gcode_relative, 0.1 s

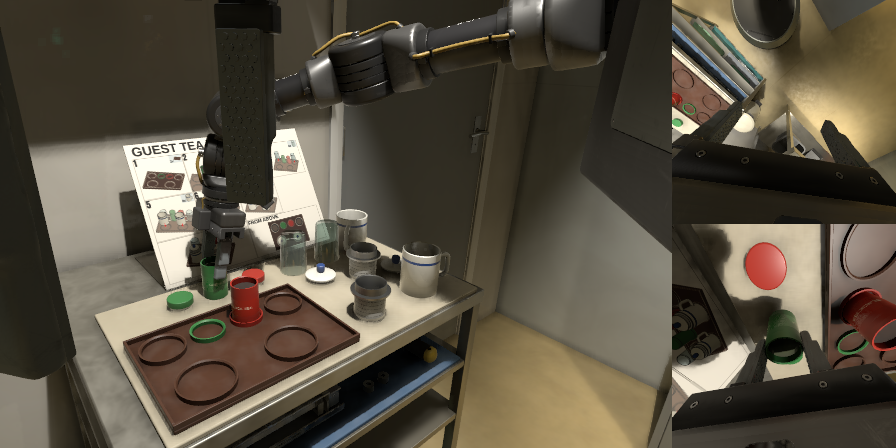R 677 -293 69, 12 16 -98, -81 59 0, 45. L 372 240 388, 0 0 -100, 0 100 0, 110. Base. Camera 286 361 442, 22 -91 -36, -97 -24 2

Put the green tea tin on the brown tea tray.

T1 G91 G1 X0.1 Y0.0 Z7.1 A0.0 B0.0 C0.0 S32.6
